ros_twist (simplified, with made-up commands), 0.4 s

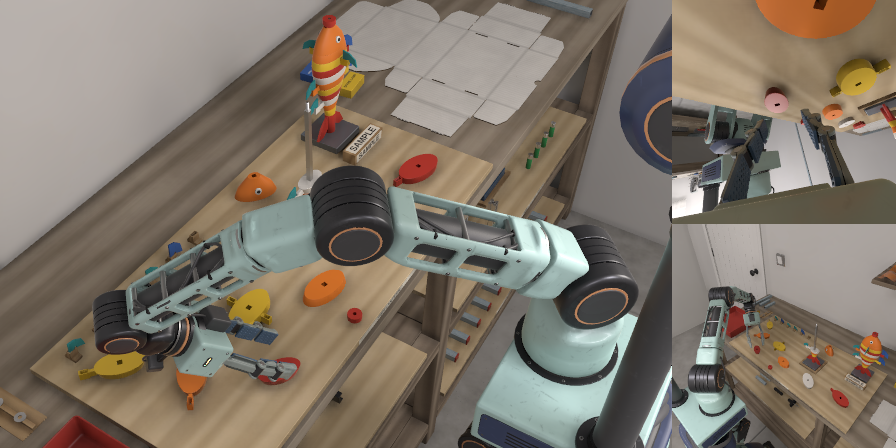R 417 201 72, -40 -63 -67, 84 -54 1, 61. Base. Camera -76 821 1121, 37 -61 -70, -85 -52 0

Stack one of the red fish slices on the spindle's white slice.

twist: {linear: {x: -0.004, y: 0.010, z: -0.004}, angular: {x: -0.01, y: 0.01, z: -0.01}}
gripper: {position: 0.061}
cmd_vel: {linear: {x: 0.000, y: 0.000}, angular: {z: 0.000}}
